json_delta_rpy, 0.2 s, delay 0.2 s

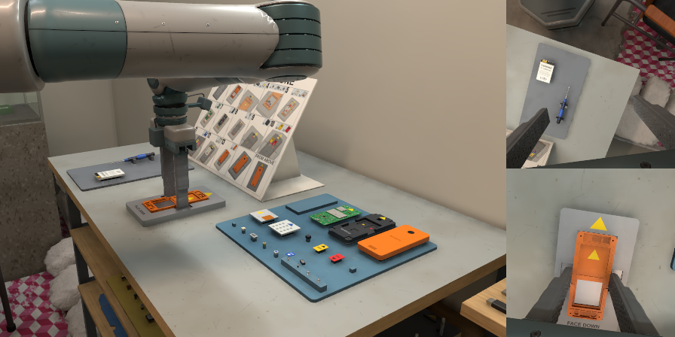R 506 -225 27, 0 0 -100, -45 -89 0, 56. L 612 167 259, 0 0 -100, 0 100 0, 128. Base. Camera -183 -810 402, 82 47 -33, 50 -87 0

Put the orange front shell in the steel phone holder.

{"right": {"position": {"x": -0.2, "y": 0.2, "z": -0.8}, "grip": 0.55}}
